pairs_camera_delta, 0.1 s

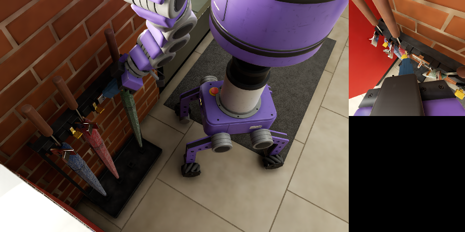R -193 -68 782, -69 49 53, -21 -84 50, 0. Base. Camera 1370, -1 -51 -86

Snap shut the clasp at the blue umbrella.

position x=+0 y=+10 z=-4 rotation rx=+0.0 ry=-0.2 rz=-0.5
